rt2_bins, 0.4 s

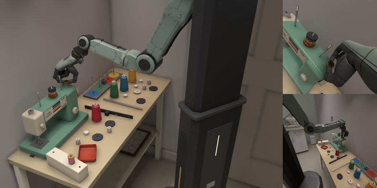R 558 393 235, 0 0 -100, 56 83 0, 9, tips 23 36 128, 24 75 130, 8 54 76, -13 51 68. Base. Camera -918 764 1102, 74 -41 -54, -48 -88 0

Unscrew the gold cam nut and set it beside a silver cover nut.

0 128 128 128 128 128 128 238 127 119 131 127 137 132 128 128 128 128 128 128 128 128 128
